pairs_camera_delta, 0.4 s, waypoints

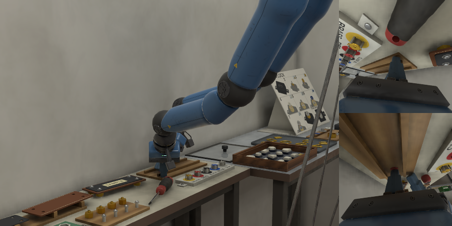R -32 179 1872, -35 88 -32, 79 10 -60, 0. L -19 190 1816, -2 72 69, -100 1 -4, 0. Base. Camera 504, -1 -99 -16

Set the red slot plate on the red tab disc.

R: position x=-22 y=+7 z=-24 rotation rx=-0.2 ry=+0.1 rz=-0.1 grip=+1 | L: position x=+2 y=+9 z=+1 rotation rx=-0.4 ry=+0.1 rz=-0.4 grip=+1 | base forward=+0 left=+0 turn_left=+0.0
